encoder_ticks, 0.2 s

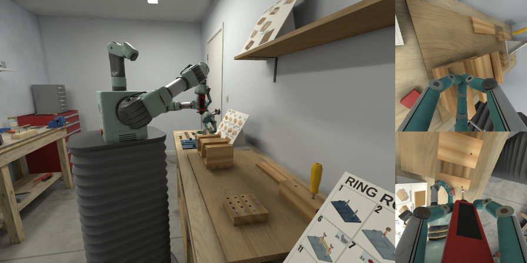R joints 117 -13 -101 43 -102 120 50, 537 111 332, 0 0 -100, -82 57 0, 39, tips 0 -22 145, 30 17 146, -23 13 146. L joints 82 32 -79 69 -83 79 -81, 618 82 176, 3 -72 -69, 3 -69 72, 0, tips 0 9 146, 5 -4 146, -8 -2 146. Torso joints 405. Base. Camera -116 -954 462, 49 84 -22, 86 -50 -1
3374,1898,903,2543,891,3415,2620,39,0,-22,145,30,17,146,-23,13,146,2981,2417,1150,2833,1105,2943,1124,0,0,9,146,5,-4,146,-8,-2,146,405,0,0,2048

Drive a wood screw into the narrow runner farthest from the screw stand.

3375,1900,904,2546,891,3415,2620,24,0,14,121,-22,-9,101,28,-10,95,2981,2417,1150,2833,1105,2943,1125,0,0,5,144,2,-1,144,-3,-1,144,405,0,0,2048
